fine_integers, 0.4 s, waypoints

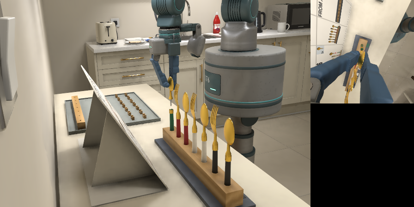R 459 297 204, -1 0 -100, -100 -1 1, 9. Base. Camera 787 1184 444, -28 -91 -30, -95 31 -4
45875,29724,20449,22337,-22026,-55,919,0,0,0

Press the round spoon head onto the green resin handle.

45814,29675,19192,22336,-22028,-55,17,4,10,-1
